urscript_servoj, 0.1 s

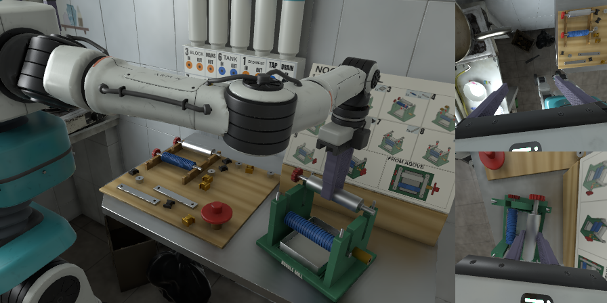R joints 58 84 -58 75 -93 90 -82, 391 -616 164, 0 0 -100, 95 -31 0, 33. L joints 132 55 -95 116 -54 105 -115, 331 230 406, 0 0 -100, 0 -100 0, 128. Torso joints 401. Base. Camera -250 -695 578, 77 42 -47, 49 -87 2
servoj([1.0089, 1.4575, -1.0054, 1.3091, -1.6304, 1.5652, -1.4242]) # right
rq_move(189) # right
servoj([2.3115, 0.9572, -1.6630, 2.0279, -0.9506, 1.8339, -2.0049]) # left
rq_move(0) # left
set_torso([0.401])
set_base([0.000, 0.000, 0.0000])

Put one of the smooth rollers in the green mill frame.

servoj([0.9968, 1.4579, -1.0099, 1.3105, -1.6273, 1.5489, -1.4228]) # right
rq_move(209) # right
servoj([2.3117, 0.9591, -1.6629, 2.0292, -0.9507, 1.8340, -2.0052]) # left
set_base([0.000, 0.000, -0.0001])
